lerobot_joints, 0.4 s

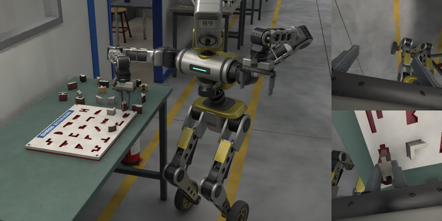R joints 94 65 -83 120 96 -98 35, 372 -262 85, 0 -1 -100, 35 -94 1, 23. L joints 13 134 6 102 137 -98 13, 302 385 294, 0 0 -100, 0 -100 0, 110. Torso joints 287. Base. Camera 1714 1011 907, -72 -55 -42, -60 80 -1
{"right_j1.pos": 93.6, "right_j2.pos": 65.0, "right_j3.pos": -83.2, "right_j4.pos": 119.7, "right_j5.pos": 96.2, "right_j6.pos": -98.3, "right_j7.pos": 34.6, "right_grip.pos": 21, "left_j1.pos": 12.8, "left_j2.pos": 133.6, "left_j3.pos": 6.2, "left_j4.pos": 102.4, "left_j5.pos": 136.6, "left_j6.pos": -98.3, "left_j7.pos": 13.4, "left_grip.pos": 100, "t1.pos": 286.8, "forward.pos": 0.0, "left.pos": 0.0, "turn_left.pos": 0.0}

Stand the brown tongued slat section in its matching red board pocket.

{"right_j1.pos": 89.2, "right_j2.pos": 64.8, "right_j3.pos": -85.1, "right_j4.pos": 120.5, "right_j5.pos": 91.7, "right_j6.pos": -93.9, "right_j7.pos": 35.1, "right_grip.pos": 0, "left_j1.pos": 12.8, "left_j2.pos": 133.6, "left_j3.pos": 6.2, "left_j4.pos": 102.3, "left_j5.pos": 136.6, "left_j6.pos": -98.3, "left_j7.pos": 13.3, "left_grip.pos": 100, "t1.pos": 286.9, "forward.pos": 0.0, "left.pos": 0.0, "turn_left.pos": 0.0}
